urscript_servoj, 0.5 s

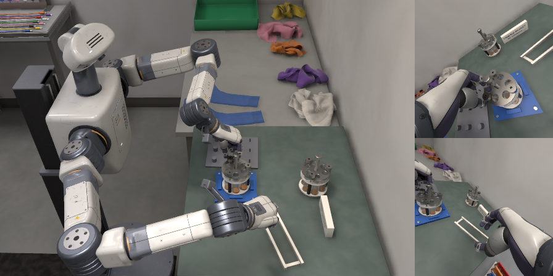R joints 107 76 -96 87 125 -62 -23, 559 -375 183, 0 31 -95, 82 54 18, 38, tips 14 20 125, 24 73 125, 6 73 125, -10 40 66, -22 39 60. L joints 100 8 -92 106 65 -99 107, 491 -58 111, 0 0 -100, -98 -21 0, 2, tips 0 -36 125, 29 -61 126, 7 -45 71, -10 -41 64, -21 -40 58. Torso joints 617. Camera 495 -1082 1069, -6 76 -65, 100 4 -4
servoj([1.8700, 1.3178, -1.6814, 1.5257, 2.1858, -1.0767, -0.4027]) # right
rq_move(153) # right
set_thumb([0.014, 0.020, 0.125]) # right
set_index([0.024, 0.073, 0.125]) # right
set_middle([0.006, 0.073, 0.125]) # right
set_ring([-0.010, 0.040, 0.066]) # right
set_little([-0.022, 0.039, 0.060]) # right
servoj([1.7536, 0.1431, -1.6014, 1.8417, 1.1271, -1.7299, 1.8708]) # left
rq_move(251) # left
set_thumb([0.000, -0.036, 0.125]) # left
set_index([0.029, -0.061, 0.126]) # left
set_middle([0.007, -0.045, 0.071]) # left
set_ring([-0.010, -0.041, 0.064]) # left
set_little([-0.021, -0.040, 0.058]) # left
set_torso([0.617])

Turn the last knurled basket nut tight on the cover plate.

set_thumb([0.014, 0.020, 0.124]) # right
set_middle([0.006, 0.074, 0.125]) # right
set_little([-0.021, 0.039, 0.059]) # right
rq_move(242) # left
set_thumb([0.015, -0.035, 0.124]) # left
set_index([0.015, -0.060, 0.125]) # left
set_middle([0.007, -0.045, 0.070]) # left
